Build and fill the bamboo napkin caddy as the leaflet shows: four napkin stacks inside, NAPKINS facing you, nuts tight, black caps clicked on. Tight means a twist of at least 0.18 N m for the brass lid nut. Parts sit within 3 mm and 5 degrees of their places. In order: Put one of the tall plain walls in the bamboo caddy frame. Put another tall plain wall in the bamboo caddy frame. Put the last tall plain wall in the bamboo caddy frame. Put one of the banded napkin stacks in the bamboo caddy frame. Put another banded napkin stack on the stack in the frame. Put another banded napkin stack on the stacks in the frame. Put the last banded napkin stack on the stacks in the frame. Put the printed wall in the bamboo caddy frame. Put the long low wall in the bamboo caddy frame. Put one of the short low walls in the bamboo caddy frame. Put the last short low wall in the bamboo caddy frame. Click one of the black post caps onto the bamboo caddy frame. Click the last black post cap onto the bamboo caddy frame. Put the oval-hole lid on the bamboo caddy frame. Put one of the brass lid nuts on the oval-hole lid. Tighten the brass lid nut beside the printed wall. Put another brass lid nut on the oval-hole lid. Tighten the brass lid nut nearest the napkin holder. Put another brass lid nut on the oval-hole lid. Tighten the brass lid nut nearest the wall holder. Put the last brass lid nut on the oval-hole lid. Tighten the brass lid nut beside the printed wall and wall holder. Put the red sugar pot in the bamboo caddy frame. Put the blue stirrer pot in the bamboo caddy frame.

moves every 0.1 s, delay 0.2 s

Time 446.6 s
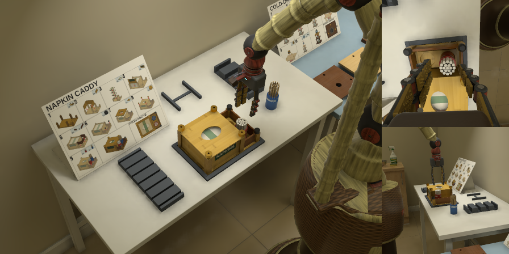C549 R547818552499600501558501419054e599668507

R536506544500513499500
R536511544500512499500
R535513544501512499500
R535514543501513499500
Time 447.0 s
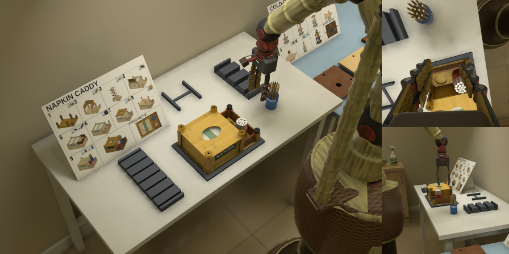C549 R559816569499600499542500409054e603669515

R533512539501511499500
R528510533501508499500
R519507522502505499500
R509503509
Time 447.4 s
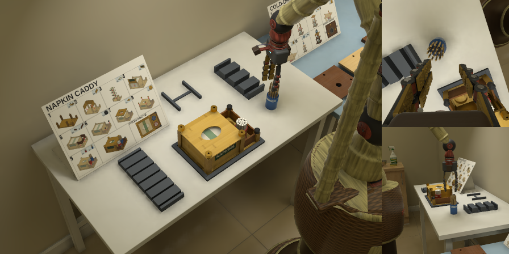C549 R573822587499600499526499403054e606674527

R503499501501500500500
hold
hold
hold
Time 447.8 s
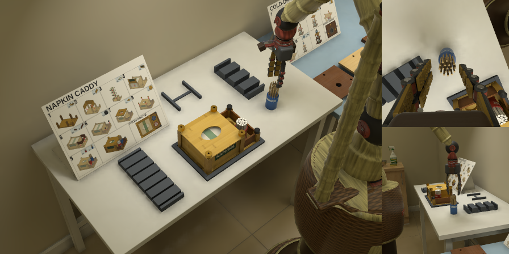C549 R577824593500600500522500402054e607675531

hold
hold
R502499500
hold
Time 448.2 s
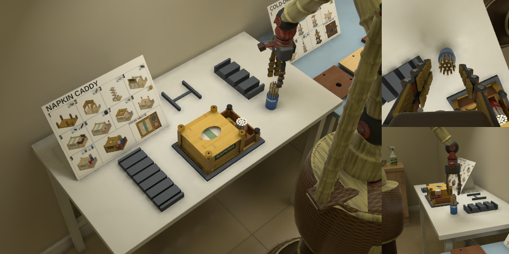C549 R578824593500600500522500402054e607676531

hold
hold
R501513498500500500520
R500528497
R500540496
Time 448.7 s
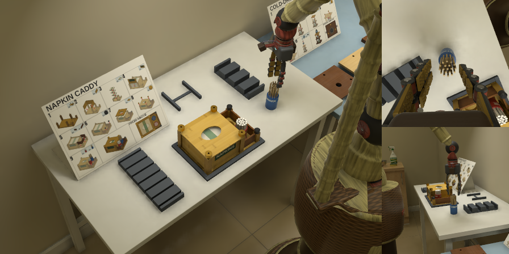C549 R578824593500600500522500402054e607676531

R499542497
R500537496
R500526497
R501513497
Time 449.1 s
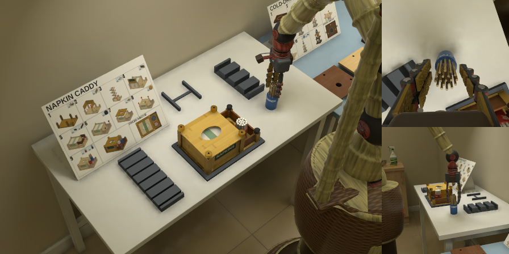C549 R577840592500600499522499402058e602684539

hold
hold
hold
hold
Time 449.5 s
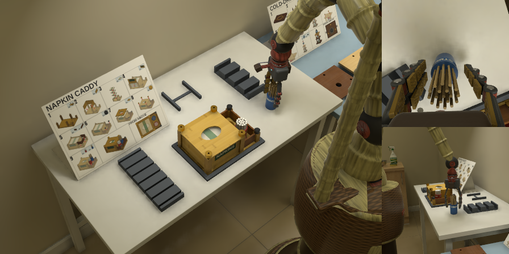C549 R577848592500600500522500402074e601689542

R501499500500500500460
R501499500500500500460
R501499499500500500460
hold
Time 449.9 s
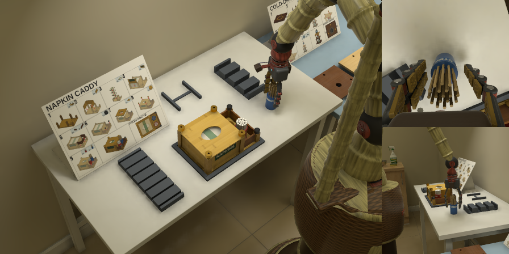C549 R577848592500600500522500402074e601689542

R502498499
R502498500500500500460
R501498500500500500460
R501498500500500500460
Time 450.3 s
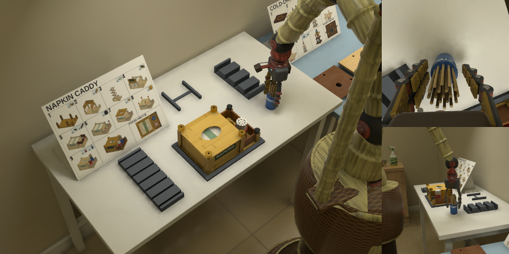C549 R577848592500600500522500402062e600689542

R501499499500500500490
R501499499500500500490
R498490497500499501490
R492474493500498501500
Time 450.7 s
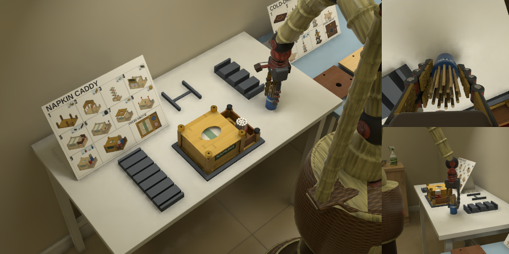C549 R577848592501600500522500402047e600689542

R482462487501495500500
R471458479500491500500
R463460473499489500500
R459463472499488500500
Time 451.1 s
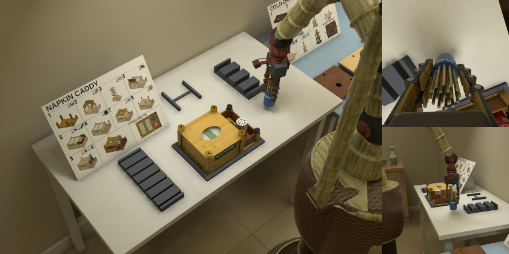C549 R573839589500600501525501403047e601683536

R457467471499487500500
R457470470499487500500
R456474469499487500500
R457481469498487500500
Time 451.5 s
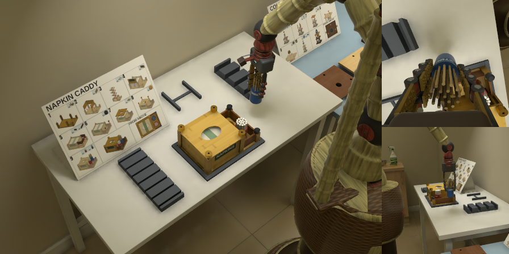C549 R556823577501600501542501409046e597674522

R462493473498488501500
R471506479499490501500
R482517486499493501500
R491523493
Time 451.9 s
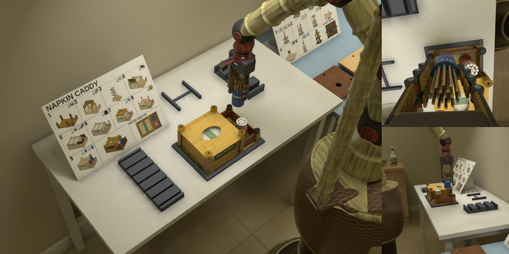C549 R537816564501600500558499419046e592672515

R497519497
R500508499
hold
hold
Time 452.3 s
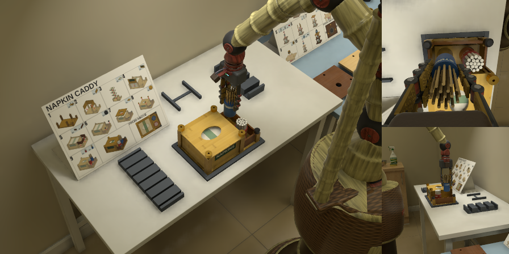C549 R532825560501600499563499423046e585677516

hold
R501508499
R501519499501500500500
R502525499
